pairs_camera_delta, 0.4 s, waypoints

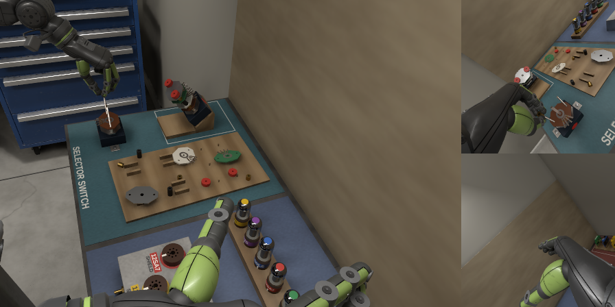R 42 70 291, 54 -43 72, 83 39 -39, 96, tips 15 -12 123, 21 106 124, 4 106 125, -13 107 122, -28 104 102. L -325 -159 931, -3 73 68, -100 1 -5, 2, tips 15 -38 124, 24 -53 125, 6 -57 125, -10 -43 55, -22 -42 51. Base. Camera 684, 9 -72 -69

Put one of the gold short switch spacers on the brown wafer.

R: position x=+0 y=+0 z=+0 | L: position x=-1 y=+3 z=+2 grip=-2 thumb thumb_x=+1 thumb_y=-10 thumb_z=-3 index index_x=-1 index_y=+4 index_z=-1 middle middle_x=+0 middle_y=+7 middle_z=-3 ring ring_x=+0 ring_y=+0 ring_z=+0 little little_x=+0 little_y=+0 little_z=+0
